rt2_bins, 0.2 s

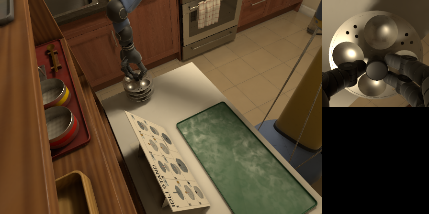R 669 -734 155, 0 0 -100, 43 -90 0, 25, tips 0 -25 176, 15 23 178, -15 22 178. Camera 1028 28 912, -33 -52 -79, -76 64 -11

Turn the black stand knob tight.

0 128 129 128 128 128 167 204 128 125 129 128 131 128 128 131 128
